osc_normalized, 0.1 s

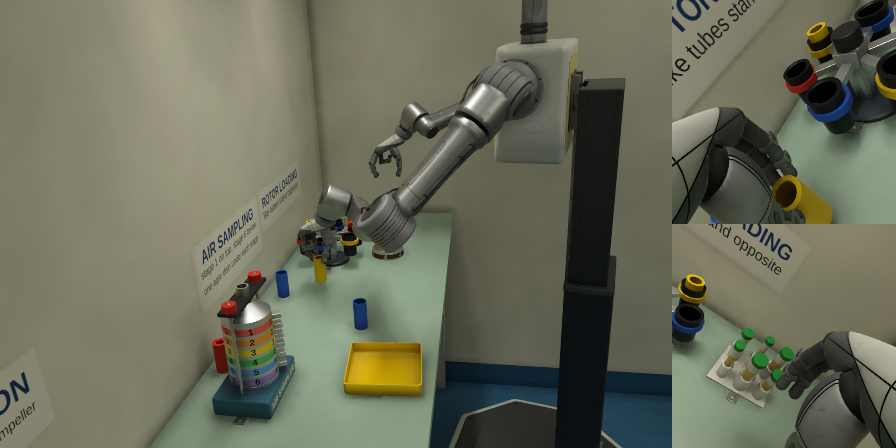R 599 -350 1052, -1 0 -100, 99 15 -1, 64, tips 12 11 134, 26 91 136, 7 91 136, -11 43 71. L 632 153 923, 0 0 -100, -94 35 0, 28, tips 15 -28 134, 26 -71 135, 7 -73 135, -11 -43 66. Base. Camera -153 1537 1589, 43 -84 -33, -90 -44 -8

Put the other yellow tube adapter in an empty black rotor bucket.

[0.000, 0.000, 0.000, 0.000, 0.000, 0.000, -0.22, 0.000, 0.000, 0.000, 0.000, 0.000, 0.000, 0.000, 0.000, 0.000, 0.000, 0.000, 0.000, -0.006, -0.069, 0.111, 0.000, 0.000, -0.026, 0.73, 0.000, 0.000, 0.000, 0.000, 0.000, 0.000, 0.000, 0.000, 0.000, 0.000, -0.006, -0.007, 0.000, 0.000, 0.000]
